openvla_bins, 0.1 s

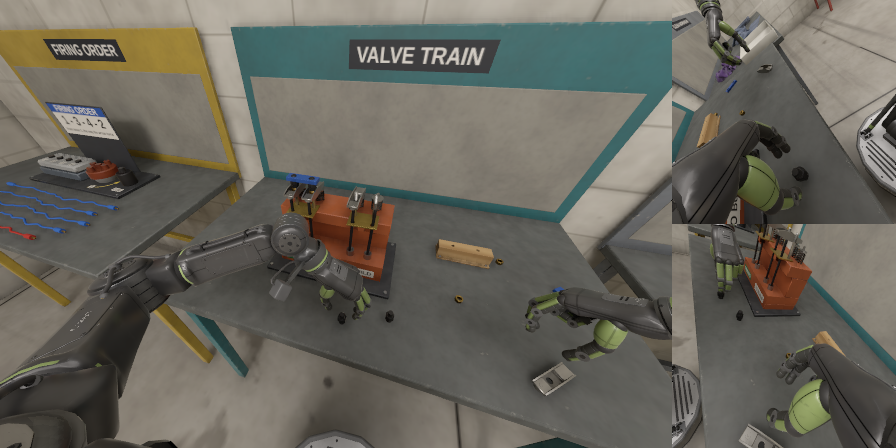R 386 204 400, -21 81 54, -47 -57 67, 41, tips 15 19 125, 24 75 126, 6 75 125, -10 40 66, -21 39 60. L 15 193 509, -1 77 64, -97 -15 17, 47, tips 15 -16 125, 23 -78 126, 7 -78 125, -10 -40 66, -22 -39 59. Base. Camera 534, 0 -77 -64

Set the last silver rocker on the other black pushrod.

140 140 130 126 133 134 109 128 128 128 128 128 128 128 128 128 128 128 128 128 128 128 128 128 128 128 128 128 124 128 128 128 128 128 128 128 128 128 128 128 128 128 128 128 128 128 128
